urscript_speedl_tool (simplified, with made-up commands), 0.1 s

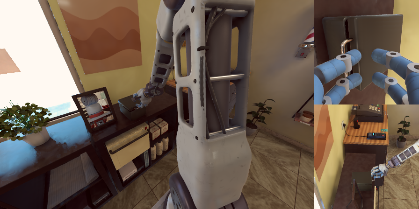R -125 368 600, -49 69 53, -46 -72 52, 13, tips 18 -14 147, 18 15 147, -18 15 147, -18 -15 146. Camera 519, 0 54 84, 100 0 0

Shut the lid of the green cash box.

speedl(in_tool([0.002, 0.067, 0.055, 0.32, 0.01, 0.00]), a=5)
rq_move(228)
set_thumb([0.000, 0.000, 0.000])
set_index([0.000, 0.000, 0.000])
set_middle([0.000, 0.000, 0.000])
set_ring([0.000, 0.000, 0.000])
